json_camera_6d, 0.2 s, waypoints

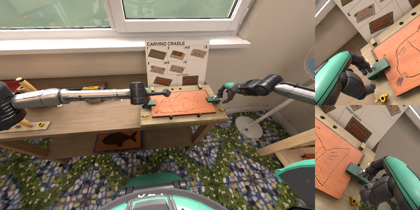R 364 -34 591, -1 61 79, -10 -79 60, 25, tips 15 27 124, 23 67 125, 7 67 125, -10 40 65, -21 39 59. L -63 -8 562, -1 59 81, 10 81 -58, 25, tips 15 -28 124, 23 -68 125, 6 -69 125, -10 -40 65, -21 -39 59. Base. Head -6 44. Camera 511, 1 -62 -79
{"right": {"position": [0.364, -0.034, 0.591], "rotation": [-0.995, 0.069, -0.070, -0.097, -0.792, 0.603], "gripper": 0.025, "thumb": [0.015, 0.027, 0.124], "index": [0.023, 0.067, 0.125], "middle": [0.007, 0.067, 0.125], "ring": [-0.010, 0.040, 0.065], "little": [-0.021, 0.039, 0.059]}, "left": {"position": [-0.063, -0.008, 0.562], "rotation": [0.995, -0.072, 0.070, 0.099, 0.806, -0.583], "gripper": 0.025, "thumb": [0.015, -0.028, 0.124], "index": [0.023, -0.068, 0.125], "middle": [0.006, -0.069, 0.125], "ring": [-0.010, -0.040, 0.065], "little": [-0.021, -0.039, 0.059]}, "base": [0.000, 0.000, 0.000], "head": [-0.106, 0.767]}

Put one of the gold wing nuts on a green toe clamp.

{"right": {"position": [0.375, -0.009, 0.576], "rotation": [-0.994, 0.075, -0.076, -0.106, -0.786, 0.609], "gripper": 0.028, "thumb": [0.015, 0.025, 0.125], "index": [0.023, 0.068, 0.125], "middle": [0.007, 0.068, 0.125], "ring": [-0.010, 0.040, 0.067], "little": [-0.021, 0.039, 0.060]}, "left": {"position": [-0.068, 0.020, 0.545], "rotation": [0.995, -0.073, 0.070, 0.100, 0.793, -0.601], "gripper": 0.023, "thumb": [0.015, -0.032, 0.123], "index": [0.023, -0.065, 0.125], "middle": [0.006, -0.067, 0.125], "ring": [-0.010, -0.041, 0.065], "little": [-0.021, -0.040, 0.059]}, "base": [0.000, 0.000, 0.001], "head": [-0.106, 0.767]}
